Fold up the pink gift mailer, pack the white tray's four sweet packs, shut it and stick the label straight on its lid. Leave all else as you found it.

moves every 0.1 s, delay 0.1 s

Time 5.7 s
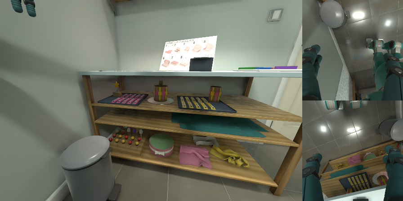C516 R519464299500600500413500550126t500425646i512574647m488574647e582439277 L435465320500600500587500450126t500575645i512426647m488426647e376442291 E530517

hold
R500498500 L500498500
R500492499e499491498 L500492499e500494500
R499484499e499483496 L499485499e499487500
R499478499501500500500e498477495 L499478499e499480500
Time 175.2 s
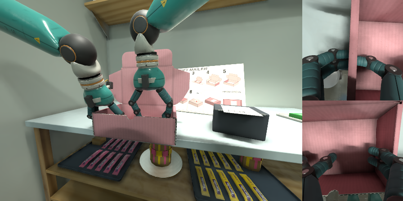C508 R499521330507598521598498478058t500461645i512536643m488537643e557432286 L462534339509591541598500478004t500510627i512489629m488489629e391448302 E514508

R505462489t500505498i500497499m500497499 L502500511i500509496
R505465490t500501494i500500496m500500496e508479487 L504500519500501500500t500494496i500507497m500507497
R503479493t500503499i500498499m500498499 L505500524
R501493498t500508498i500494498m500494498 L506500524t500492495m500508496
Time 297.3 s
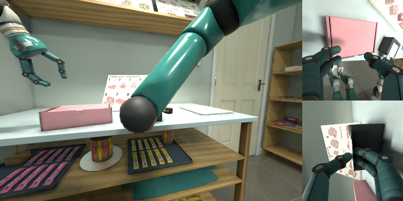C506 R496520360507510599499599490005t500489644i512511645m488511645e540458315 L404491353537587533583453530047t500532645i512468647m488469647e375441259 E492506

Rt500524487i500482492m500481491 Lt500488497i500510498m500510498
Rt500499501i500501501m500501501 Lt500504501i500498501m500498501
Rt500505498i500499500m500496499
Rt500514492i500492496m500489495 Lt500504502i500498501m500498501
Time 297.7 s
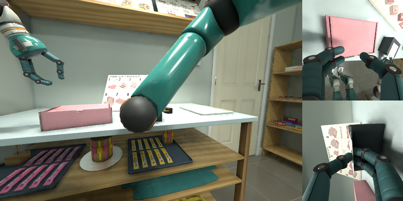C506 R496520360507510599499599490000t500492643i512507644m488506644e540458315 L404491353537587533583453530033t500525644i512475646m488475646e375441259 E492506

Rt500522486i500484492m500484491
Ri500486493m500483491
R500501500t500522486i500485493m500482490
Rt500522487m500482491
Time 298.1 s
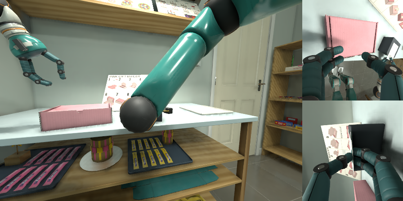C506 R496520360507510599499599490000t500494642i512505643m488505644e540458315 L404491353537587533583453530036t500527646i512473647m488474647e375441259 E492506

hold
Ri500486493
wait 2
R500495499 Lt500497499i500502499m500502499
R500489497 Lt500490497i500508498m500507498
R500483495499500500500 Lt500495500i500505500m500505500
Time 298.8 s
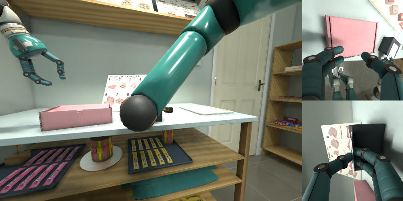C506 R496518360507510599499599490000t500494642i512505644m488505644e540456315 L404491353537587533583453530031t500524645i512476646m488476646e375441259 E492506

R500481493498500500500 Lt500497501
R500478494497500500500 Lt500498501i500503501m500502501
R500478494497500500500 Lt500496501i500504501m500504501
R500477494497500500500e508479495 Lt500495500i500505500m500504500
